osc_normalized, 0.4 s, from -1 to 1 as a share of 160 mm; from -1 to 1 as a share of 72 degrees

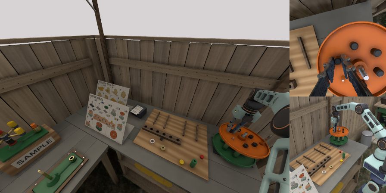R 675 -6 177, 2 1 -100, 26 -97 0, 20. Base. Camera -16 191 728, 64 52 -57, 63 -77 0

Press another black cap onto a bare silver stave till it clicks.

[-0.001, 0.000, 0.082, 0.000, 0.002, -0.002, 1.00, 0.000, 0.000, 0.000]
